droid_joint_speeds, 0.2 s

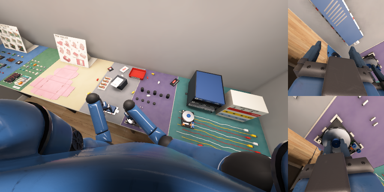R joints -52 16 86 0 -102 6, 357 142 40, 0 0 -100, 73 -69 0, 29. L joints 30 -4 117 0 -112 -1, 356 372 72, 0 0 -100, 48 -88 0, 94. Torso joints 730. Base. Camera 98 9 821, 52 7 -85, 14 -99 0

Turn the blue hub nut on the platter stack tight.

[0.00, -0.01, 0.01, 0.00, 0.00, 2.16, 0.80, 0.00, -0.01, 0.01, 0.00, 0.00, 0.00, 0.00, 0.000, 0.000, 0.000, 0.00]
